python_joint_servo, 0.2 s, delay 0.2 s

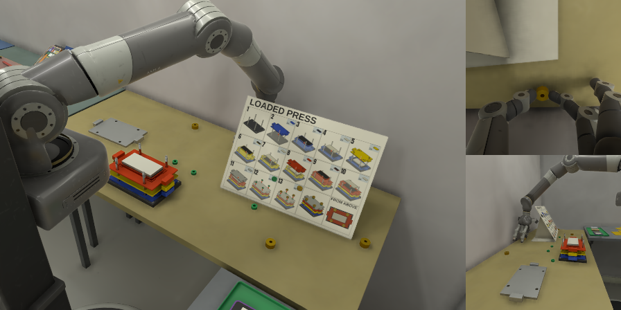R joints 29 71 18 63 -33 47 -102, 754 -232 29, 15 0 -99, 17 99 3, 22, tips 0 -25 175, 30 95 175, 0 20 177, -30 103 172. Torso joints 856. Base. Camera -333 -577 794, 75 31 -58, 43 -90 7
arm.servo_j([0.512, 1.239, 0.319, 1.100, -0.582, 0.827, -1.776])
arm.gripper.move(0.022)
arm.move_thumb(0.000, -0.025, 0.175)
arm.move_index(0.030, 0.095, 0.175)
arm.move_middle(0.000, 0.020, 0.177)
arm.move_ring(-0.030, 0.103, 0.172)
torso.move(0.856)
base.move(0.000, 0.000, 0.000)

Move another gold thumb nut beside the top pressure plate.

arm.servo_j([0.443, 1.109, 0.276, 1.295, -0.546, 0.742, -1.545])
arm.gripper.move(0.008)
arm.move_thumb(0.000, -0.020, 0.174)
arm.move_index(0.030, 0.095, 0.176)
arm.move_middle(0.000, 0.013, 0.174)
arm.move_ring(-0.030, 0.100, 0.174)
